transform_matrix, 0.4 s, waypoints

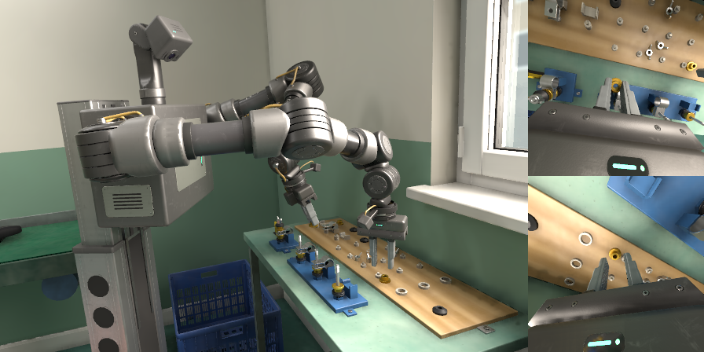R 611 -18 55, 1 4 -100, -94 35 1, 28. L 437 146 116, 33 16 -93, 45 -89 1, 17. Base. Camera 481 -899 455, -17 97 -19, 98 16 -7
right matrix: -0.352 -0.936 0.006 0.611 -0.935 0.352 0.036 -0.018 -0.036 0.007 -0.999 0.055; gripper: 0.028
left matrix: 0.828 0.450 0.334 0.437 0.419 -0.893 0.163 0.146 0.372 0.005 -0.928 0.116; gripper: 0.017
base: 0.000 0.000 0.000

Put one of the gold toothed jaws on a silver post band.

right matrix: -0.228 -0.974 0.000 0.617 -0.974 0.228 0.002 -0.014 -0.002 0.000 -1.000 0.044
left matrix: 0.830 0.450 0.331 0.400 0.420 -0.893 0.161 0.099 0.368 0.005 -0.930 0.113; gripper: 0.000
